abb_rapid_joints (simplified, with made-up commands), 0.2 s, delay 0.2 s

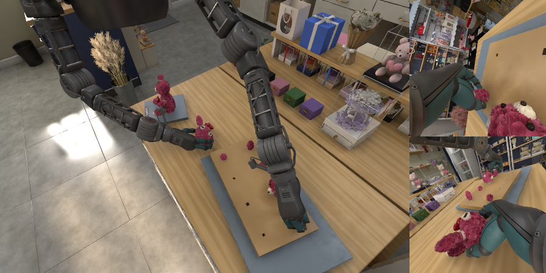R joints 17 4 -56 73 70 -33 4, 364 212 38, -45 68 -58, 83 55 -1, 75, tips 14 5 124, 26 94 125, 7 97 125, -10 43 55. L joints 52 28 -54 35 27 -30 -5, 742 448 68, 15 51 -85, -96 29 0, 26, tips 16 -27 127, 24 -69 125, 3 -66 123, -10 -40 66. Torso joints 439. Base. Camera 929 211 729, -63 1 -78, 13 99 -9
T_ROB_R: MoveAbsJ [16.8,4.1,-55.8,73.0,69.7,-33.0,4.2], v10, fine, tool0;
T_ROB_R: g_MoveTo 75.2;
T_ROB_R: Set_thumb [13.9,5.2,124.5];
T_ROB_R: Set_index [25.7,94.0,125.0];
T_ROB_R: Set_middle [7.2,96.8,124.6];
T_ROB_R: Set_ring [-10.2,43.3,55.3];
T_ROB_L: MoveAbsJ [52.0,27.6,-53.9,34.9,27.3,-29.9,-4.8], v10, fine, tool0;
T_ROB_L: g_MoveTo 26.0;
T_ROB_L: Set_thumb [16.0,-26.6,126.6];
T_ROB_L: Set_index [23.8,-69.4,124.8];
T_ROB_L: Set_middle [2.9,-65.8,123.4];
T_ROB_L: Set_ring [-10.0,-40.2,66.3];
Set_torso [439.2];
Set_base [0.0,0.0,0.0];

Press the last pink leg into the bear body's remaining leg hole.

T_ROB_R: MoveAbsJ [16.5,4.2,-55.8,72.6,70.3,-32.5,2.7], v30, fine, tool0;
T_ROB_R: g_MoveTo 60.3;
T_ROB_R: Set_thumb [11.9,59.5,109.5];
T_ROB_R: Set_index [22.6,63.6,122.9];
T_ROB_R: Set_middle [5.9,67.1,120.5];
T_ROB_R: Set_ring [-10.2,42.8,55.7];
T_ROB_L: MoveAbsJ [51.4,30.4,-53.2,41.0,27.2,-33.4,-3.8], v150, fine, tool0;
T_ROB_L: g_MoveTo 11.1;
T_ROB_L: Set_thumb [19.5,-67.0,111.5];
T_ROB_L: Set_index [21.6,-52.3,119.8];
T_ROB_L: Set_middle [4.2,-49.6,115.7];
T_ROB_L: Set_ring [-10.0,-40.2,66.6];
